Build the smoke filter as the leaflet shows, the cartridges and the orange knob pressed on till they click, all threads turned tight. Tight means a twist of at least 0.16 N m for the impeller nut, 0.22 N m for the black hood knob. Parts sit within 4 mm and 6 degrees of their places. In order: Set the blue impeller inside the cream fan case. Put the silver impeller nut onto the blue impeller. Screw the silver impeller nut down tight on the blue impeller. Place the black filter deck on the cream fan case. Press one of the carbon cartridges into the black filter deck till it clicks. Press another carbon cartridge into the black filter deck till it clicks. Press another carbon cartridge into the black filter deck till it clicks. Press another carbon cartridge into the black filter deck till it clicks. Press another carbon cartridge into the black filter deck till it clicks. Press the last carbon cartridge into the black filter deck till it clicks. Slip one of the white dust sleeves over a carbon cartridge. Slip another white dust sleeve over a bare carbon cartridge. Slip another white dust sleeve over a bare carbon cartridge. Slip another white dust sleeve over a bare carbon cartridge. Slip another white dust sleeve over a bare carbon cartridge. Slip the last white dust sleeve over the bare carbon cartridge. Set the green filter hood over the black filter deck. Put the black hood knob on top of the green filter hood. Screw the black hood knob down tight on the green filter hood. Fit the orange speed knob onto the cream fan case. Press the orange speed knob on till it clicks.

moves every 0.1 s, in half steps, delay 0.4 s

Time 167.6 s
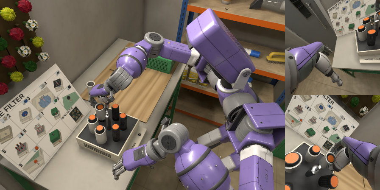C547 R459684405500600501408500540037t516520624i524573625m507571625r490543556e516638462 L498673328500600500599500511096t515512623i521394624m504394625r487393622e574650282

hold
hold
R501502498500496500500t500509499i499495500m500496499
R501502498500494500500t500499500i500499500m500499500
R501502498500492500500i500501500m500501500
R500498500501492498500t500499500i500501500m500502500
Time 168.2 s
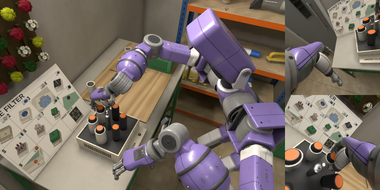C547 R459688405500600501408500539037t516520624i524573625m507571625r490543556e516641462 L498673328500600500599500511096t515512623i521394624m504394625r487393622e574650282

R501482503t500498500i500502500m500502500
R501462509t500497500i500503500m500502500
R505446527t500491500i500509500m500510500r500499504e511470523
R507444550500498500500t500489500i500511500m500513500r500498506e519466547
R512456583500494500500t499492500r500498508
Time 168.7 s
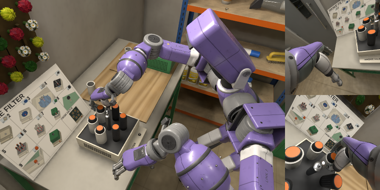C547 R459687405501600502406500534042t516517624i524575626m507574625r490543556e516640464 L498673328500600500599500511096t515512623i521394624m504394625r487393622e574650282

R516472606500490500500m500506500
R519490622498486499500r500499504
R520506625498482499500
R521514627501482498500e566522610
R520514625501484498500r500500501e574520600
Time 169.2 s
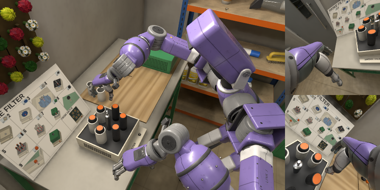C547 R461676418500600502405499532064t516507624i524587626m507586625r490541563e520635473 L498673328500600500599500511096t515512623i521394624m504394625r487393622e574650282

R521514627501484498500e579526591
R521518627500482500500e585530582
R519516628500482500500e590526574
R520514625498482499500
R521514629499484497500
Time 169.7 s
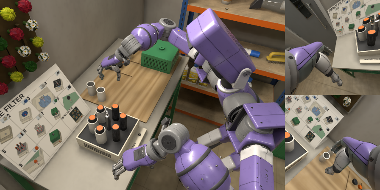C547 R466677451500600501401500517066t515507624i524587626m507587625r490540566e535640503 L498673328500600500599500511096t515512623i521394624m504394625r487393622e575650282

R521516629501484498500
R521516629500482500500
R521516627500482500500
R519514627500482500500
R519516627500482500500
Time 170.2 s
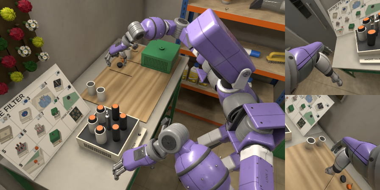C547 R472681484501600501400501501066t515507624i524587626m507587625r490540566e558647521 L498673328500600500599500511096t515512623i521394624m504394625r487393622e574650282

R519516627500482500500
R520516625500484500500
R520518618502486501500
R519518609502490501500
R515520591503494499500
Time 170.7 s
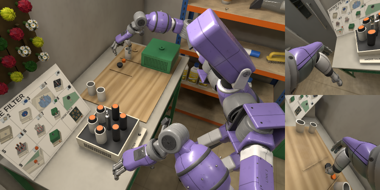C547 R477686518500600500401500484066t515507624i524587626m507587625r490540566e573652527 L498673328500600500599500511096t515512623i521394624m504394625r487393622e574650282

R510520570
R508520548
R504518529
R501512513
hold
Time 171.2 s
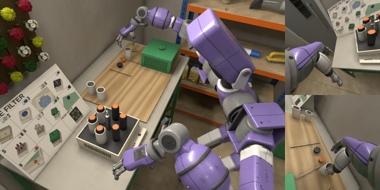C547 R482691547500600500403500475066t515507624i524587626m507587625r490540566e571652526 L498673328500600500599500511096t515512623i521394624m504394625r487393622e574650282

hold
hold
R502514501t500506500i500496500m500495500
R503530503499500502500
R503536503i500496500m500495500
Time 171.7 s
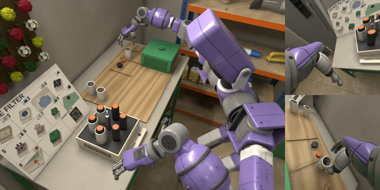C547 R483693551500600501403501475066t515507624i524587626m507587625r490540566e570653526 L498673328500600500599500511096t515512623i521394624m504394625r487393622e574650282

R502532501t500505500i500496500m500495500
R500526500t500504500i500495500m500495500
R500520500t500504500i500495500m500495500
R500512500t500504500i500495500m500495500
Ri500495500m500495500
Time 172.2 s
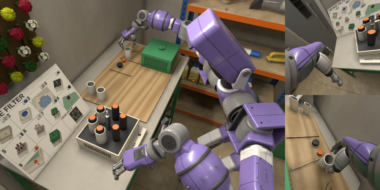C547 R483700552500600500403500475055t515513624i524583626m507582625r490540566e571654526 L498673328500600500599500511096t515512623i521394624m504394625r487393622e574650282

Rt500504500i500494500m500495500
Rt500504500i500494500m500495500
Rt500499500i500499500m500494500
Rt500502500i500498500m500498500
Rt501510499i499495499m500497499r500500498
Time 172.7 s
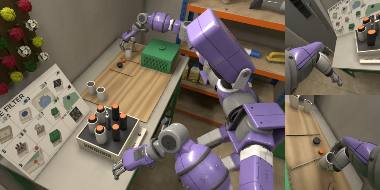C547 R483703552500600500403500475043t515517624i524576626m506575626r490540566e571654526 L498673328500600500599500511096t515512623i521394624m504394625r487393622e574650282

R499498497t501518497i499492498m500495497r500500497
R500486496t501514498i499494499m500496498
R500468489t501513498i499492499m500494498r500500497
R500454472500498500500t501513498r500500497
R499446451500496500500
R499446423498490499500t501514497i499492498r500500497
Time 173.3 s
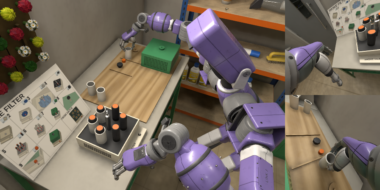C547 R483702551500600500403500475038t515519624i524573625m507571625r490540564e571654526 L498673328500600500599500511096t515512623i521394624m504394625r487393622e574650282

R497450399498482499500t501516497i499491498m499493498r500501497
R495458381500474500500t501518497i499490498m499492498
R496466377500470500500t501518496r500501498
R496470373498468499500r500501498
R497470369498466499500
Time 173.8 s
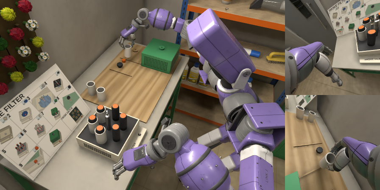C547 R483690538500600500405500470038t515519624i524572626m507571625r490540560e574653527 L498673328500600500599500511096t515512623i521394624m504394625r487393622e574650282

R497470371498464499500
R497470371498464499500i499489498r500501499e458488487 Le498500499
R496472373498466499500e449488481
R496472373500468500500e446486478
R497472371500466500500e439486473 Le500498500
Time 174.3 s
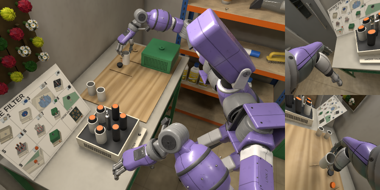C547 R482681506499600501416500445037t515520624i524573626m506571625r490542556e572652526 L498673328500600500599500511096t515512623i521394624m504394625r487393622e574650282

R496468373498466499500e434482465
R497472375498466499500e432484460
R498472373500466500500e426482451
R497470371500466500500e426482445
R497468371498466499500e424476434
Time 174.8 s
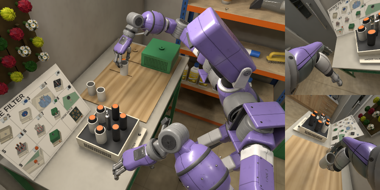C547 R481673472500600501438500422037t514520624i524572626m506571625r490543556e559649522 L498673328500600500599500511096t515512623i521394624m504394625r487393622e574650282

R497472371498466499500e425478425
R495474375500468500500e432476419
R497468371499466502500
R498470373499466502500
R497472371498468499500
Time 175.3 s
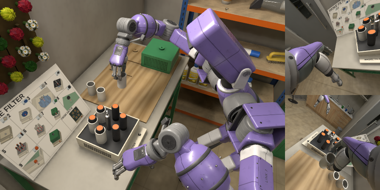C547 R480665438500600500465500407037t514520624i524572626m506571625r490543556e540643508 L498673328500600500599500511096t515512623i521394624m504394625r487393622e574650282

R496474373498472499500e456476388
R497480375500476500500e469476388
R499488389499484502500e478480398
R499502406499492502500
R496516430499498502500
